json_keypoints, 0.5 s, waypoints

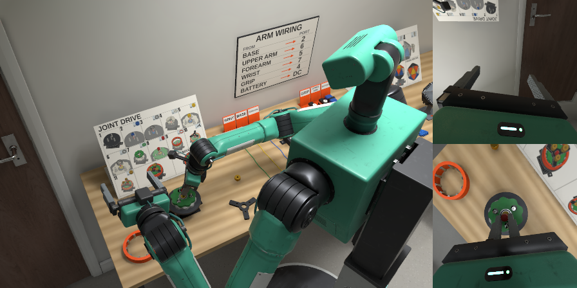R 512 201 913, 25 24 -94, 68 -73 0, 15. L 402 469 1264, 97 -23 -7, 24 95 19, 110. Base. Camera -191 769 1996, 50 -52 -69, -72 -70 1
{"right": {"points": [482.1, 172.5, 1025.6, 500.1, 213.6, 912.9, 524.0, 188.1, 912.8]}, "left": {"points": [285.1, 496.5, 1273.0, 417.2, 530.7, 1276.6, 386.0, 406.9, 1252.3]}, "base": [0.0, 0.0, 0.000]}

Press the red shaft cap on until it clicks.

{"right": {"points": [481.8, 172.4, 1016.3, 504.9, 208.0, 903.6, 518.6, 193.4, 903.6]}, "left": {"points": [285.1, 496.4, 1273.1, 417.2, 530.7, 1276.8, 386.0, 406.9, 1252.2]}, "base": [0.0, -0.2, 0.000]}
